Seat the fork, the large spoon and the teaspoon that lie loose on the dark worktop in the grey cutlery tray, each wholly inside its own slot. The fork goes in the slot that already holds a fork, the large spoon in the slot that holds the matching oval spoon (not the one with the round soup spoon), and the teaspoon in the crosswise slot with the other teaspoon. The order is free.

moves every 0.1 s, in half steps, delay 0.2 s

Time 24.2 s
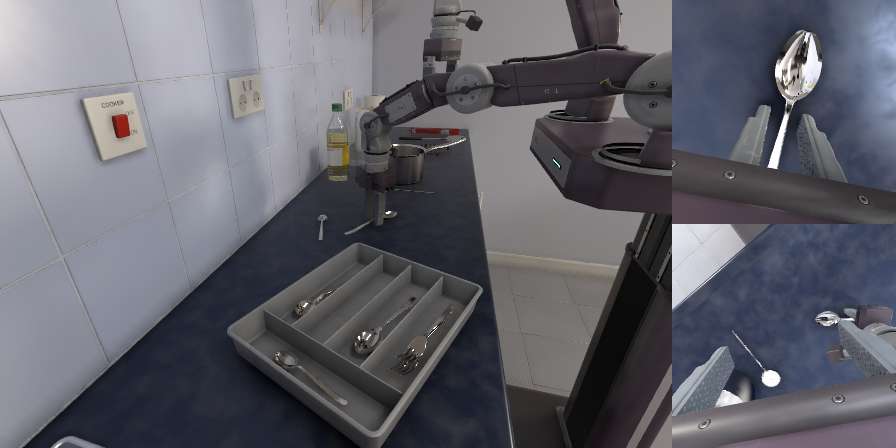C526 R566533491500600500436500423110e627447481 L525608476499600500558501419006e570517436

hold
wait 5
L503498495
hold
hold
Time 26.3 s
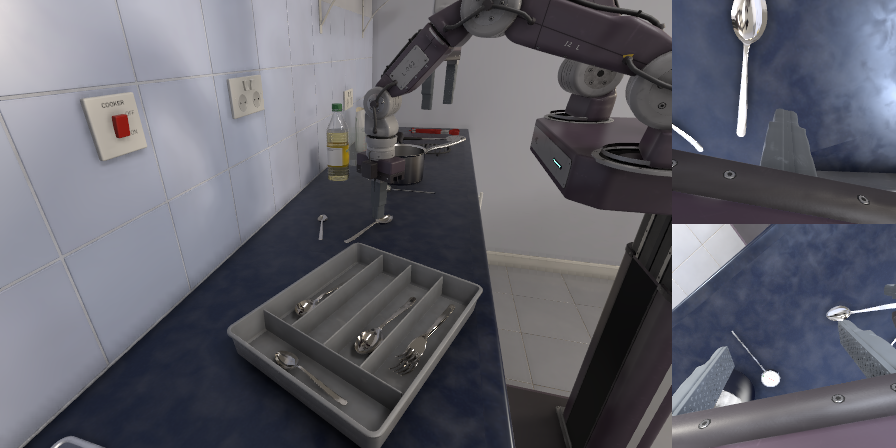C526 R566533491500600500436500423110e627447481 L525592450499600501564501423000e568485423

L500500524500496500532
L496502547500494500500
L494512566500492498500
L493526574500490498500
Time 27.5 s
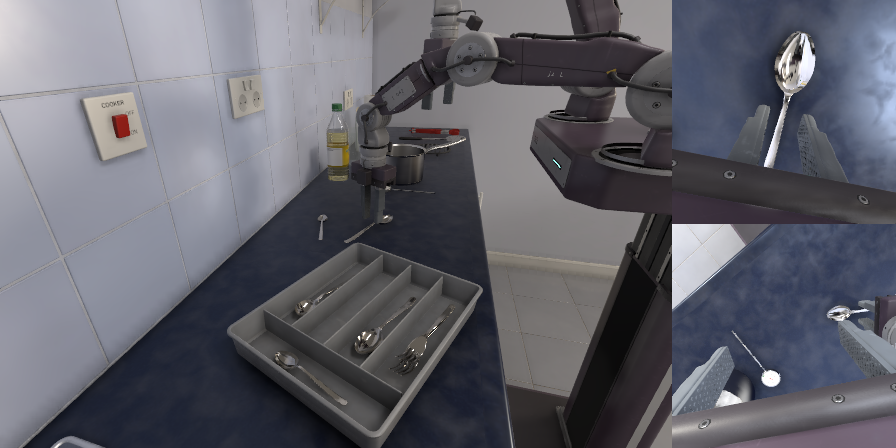C526 R566533491500600500436500423110e627447481 L523602467500600500570500428032e567504432

L500506498
L500520498
L500528498
L502526498
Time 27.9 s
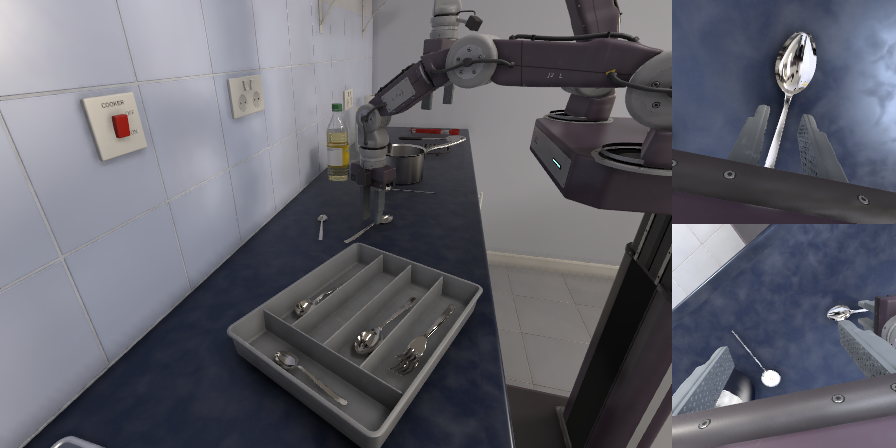C526 R566534491500600500436500423110e627447481 L523603467500600500570500428032e567505432

L502516498
hold
hold
L502498500500500500468
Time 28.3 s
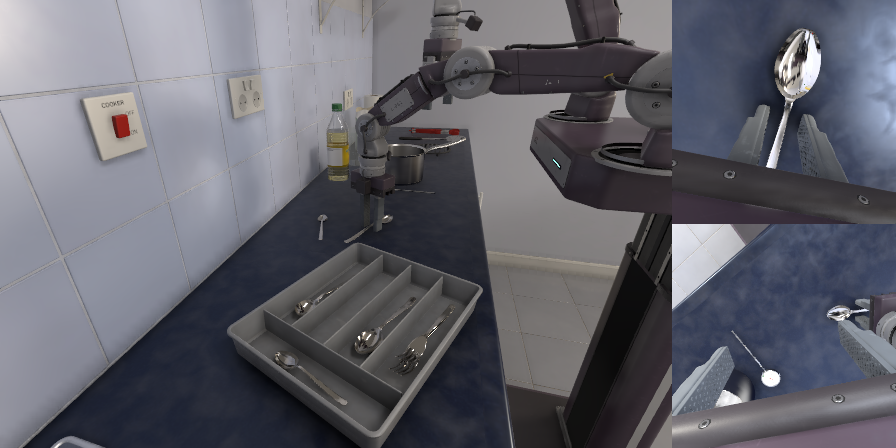C526 R566533491500600500436500423110e627447481 L522608467500600500570500428032e567510432

hold
hold
hold
hold
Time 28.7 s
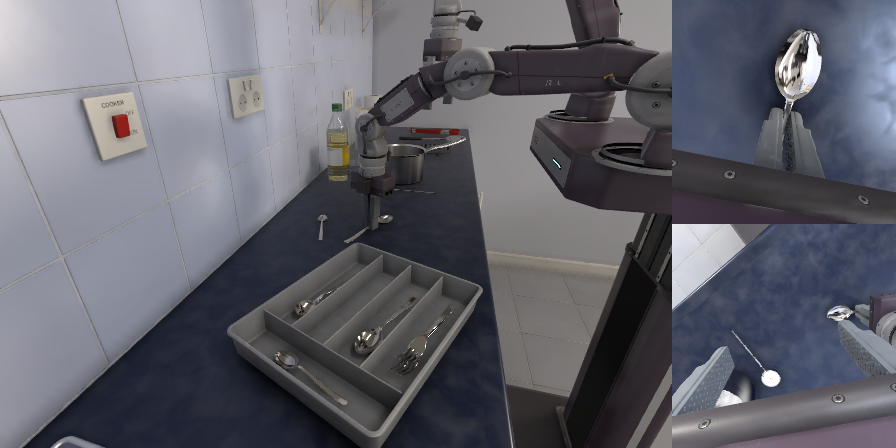C526 R566533491500600500436500423110e627447481 L522608467500600500570500428006e567510432

hold
L503474495
L502450487
L502438463500498500500
L504440432
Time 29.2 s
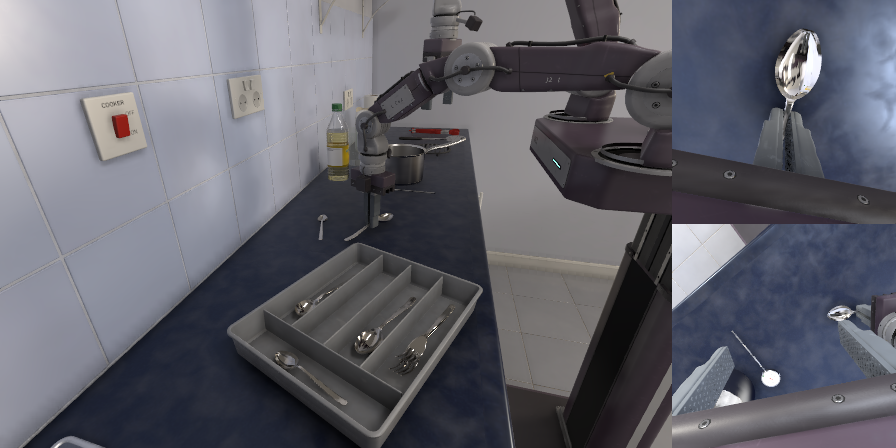C526 R566534491500600500436500423110e627447481 L522605467500600500570500428006e567508432

L504452410498496500500
L504468398
L503480394498496500500
L503484394496496501500
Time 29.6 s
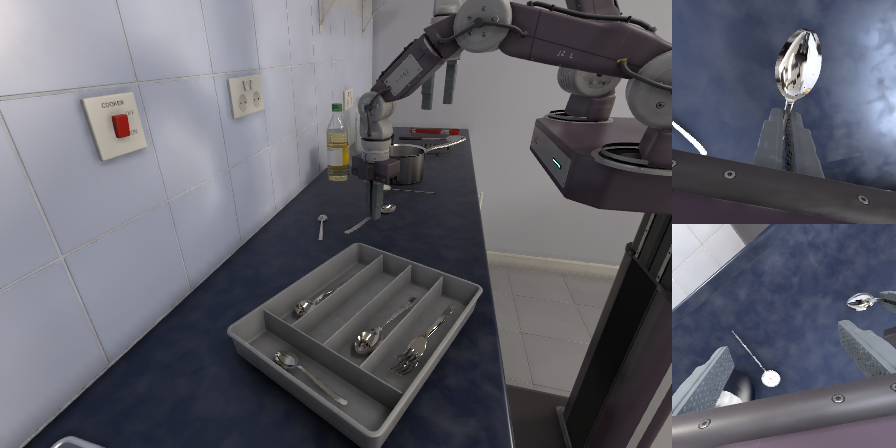C526 R566533491500600500436500423110e627447481 L523594450499600500571501430006e567487423

L503488394496496501500
L503490392496496501500
L503490392498496500500
L503490394498496500500
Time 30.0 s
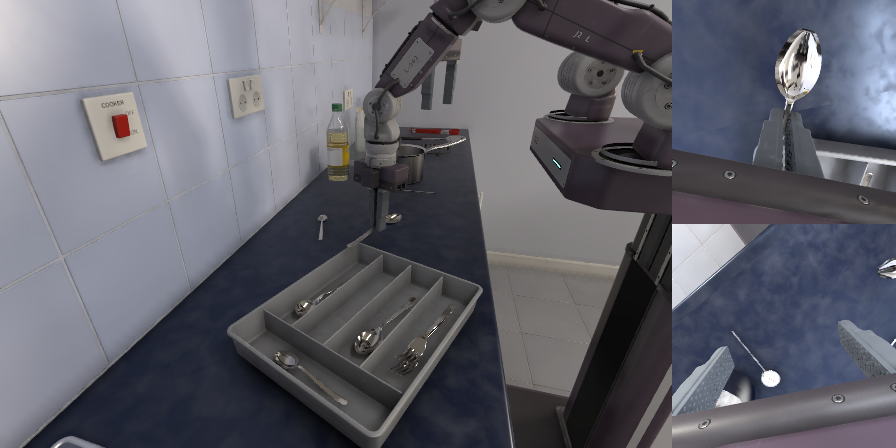C526 R566534491500600500436500423110e627447481 L523591427498600499574501432006e566478411

L503490394496496501500
L503490394496496501500
L503490394496496501500
L503492392496496501500
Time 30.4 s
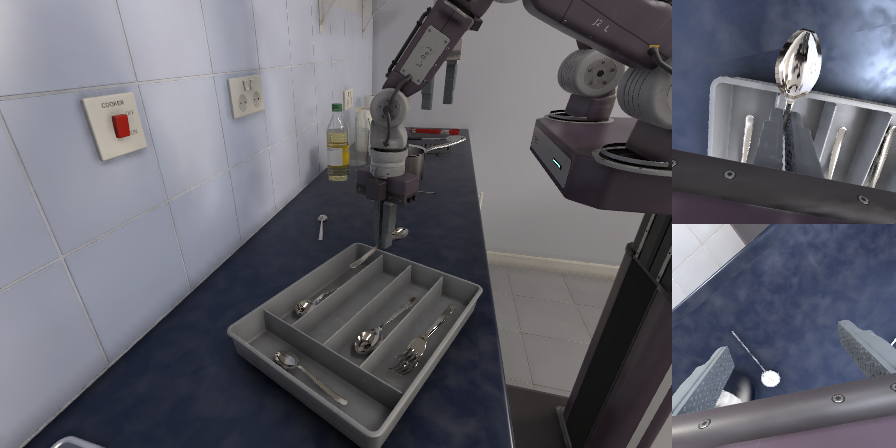C526 R566533491500600500436500423110e627447481 L524589405497600498575501434006e566473399

L503496392496496501500
L502502396498496500500
L503512414498496500500
L503520437
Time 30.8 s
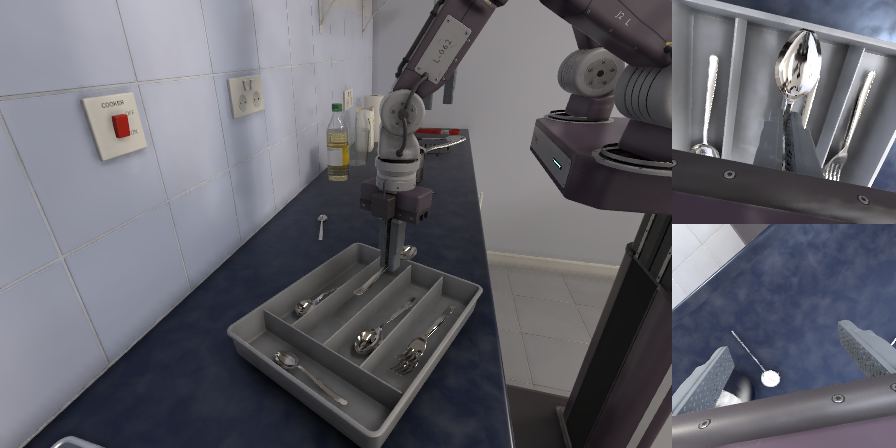C526 R566533491500600500436500423110e627447481 L524589385497600497577500436006e566471389

L502516465
hold
hold
hold
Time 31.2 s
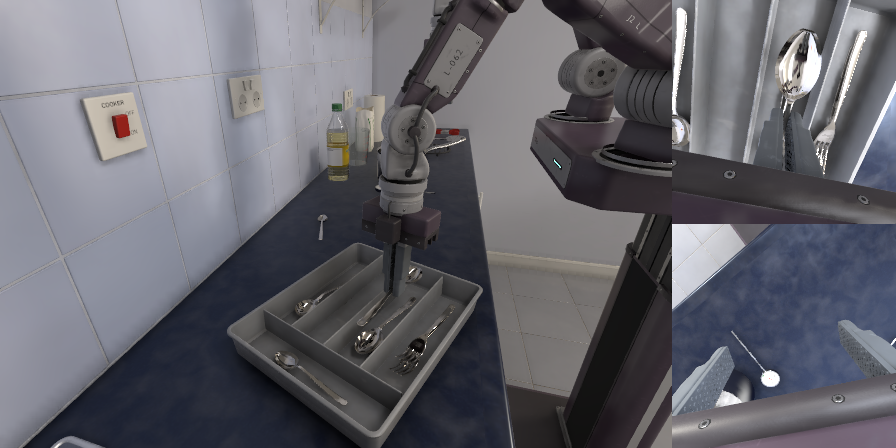C526 R566533491500600500436500423110e627447481 L524592374497600497578500437006e565473381

L502498500
hold
L502510500
L502530500
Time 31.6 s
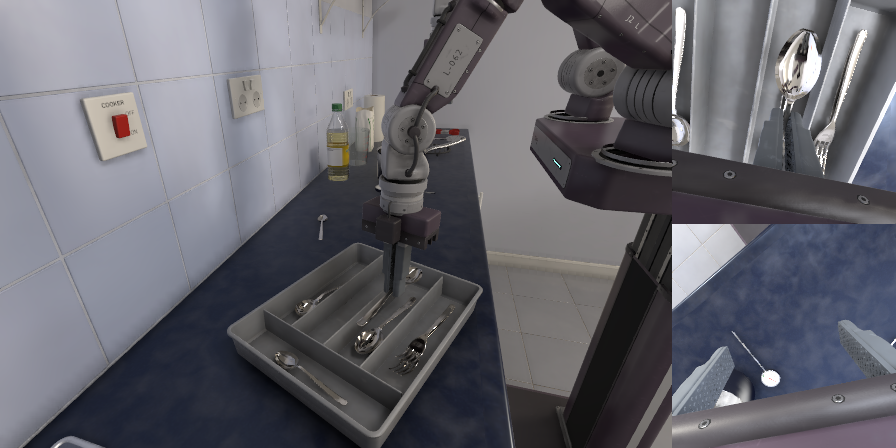C526 R566533491500600500436500423110e627447481 L524592374497600496578500437006e565473381

L500544502
L502546502
L502538502
L504526499
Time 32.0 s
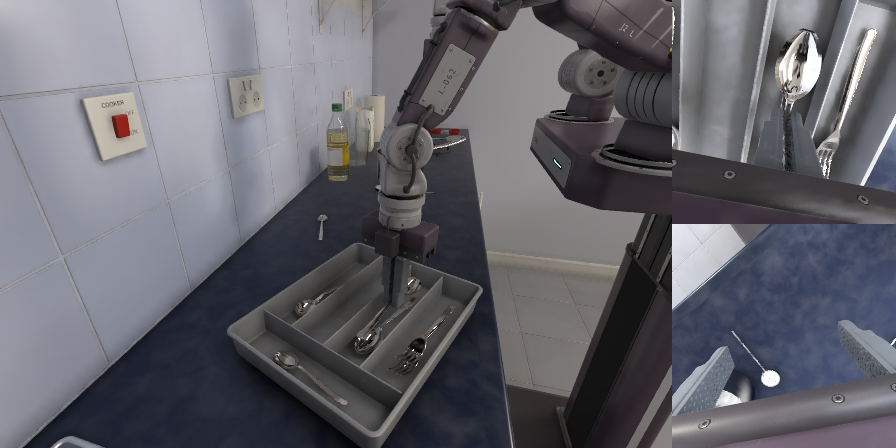C526 R566533491500600500436500423110e627447481 L524600374497600496578500437006e561479381

L504514499
L502504502
L502500502500500502510
L502498502500500500509
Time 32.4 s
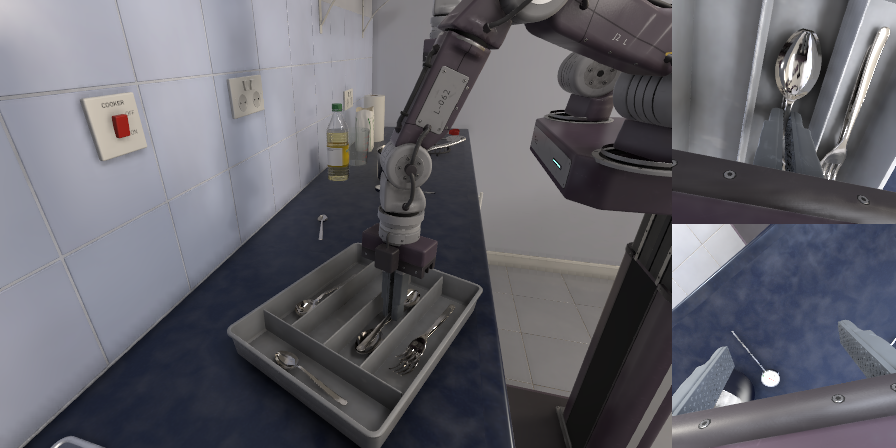C526 R566533491500600500436500423110e627447481 L524605374497600496578500437006e560482380

hold
hold
hold
hold
